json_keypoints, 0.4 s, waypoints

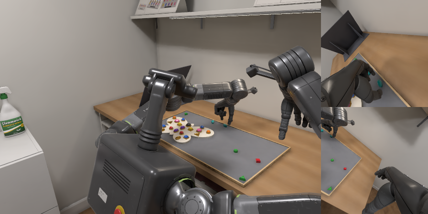R 435 -276 245, 0 0 -100, 100 0 0, 96, tips 15 -12 123, 21 106 124, 4 106 125, -13 107 122, -28 104 102. L 718 145 46, 0 0 -100, -33 -94 0, 29, tips 15 -16 124, 15 -77 125, 7 -43 74, -10 -40 66, -22 -39 60. Base. Camera -215 -515 561, 58 73 -36, 77 -63 -6
{"right": {"points": [435.4, -276.2, 365.0, 377.2, -276.3, 245.1, 493.2, -276.2, 244.9], "thumb": [15.0, -12.0, 123.1], "index": [21.1, 105.6, 124.2], "middle": [4.0, 106.3, 125.3], "ring": [-12.5, 106.7, 121.6], "little": [-28.2, 104.4, 102.2]}, "left": {"points": [718.2, 144.1, 165.5, 709.8, 121.6, 45.4, 725.9, 167.7, 45.6], "thumb": [14.9, -16.4, 124.0], "index": [14.6, -77.2, 125.0], "middle": [6.5, -43.2, 73.8], "ring": [-9.8, -40.1, 65.7], "little": [-21.5, -38.8, 59.7]}, "base": [0.0, 0.0, 0.000]}

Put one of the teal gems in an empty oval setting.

{"right": {"points": [436.0, -276.4, 364.5, 377.7, -276.5, 244.7, 493.7, -276.4, 244.4]}, "left": {"points": [717.6, 145.8, 165.0, 709.1, 123.3, 44.9, 725.3, 169.5, 45.1], "thumb": [15.0, -16.4, 124.0], "index": [14.6, -77.1, 125.0], "middle": [6.7, -43.5, 73.2], "ring": [-9.8, -40.0, 65.7], "little": [-21.3, -38.8, 59.7]}}
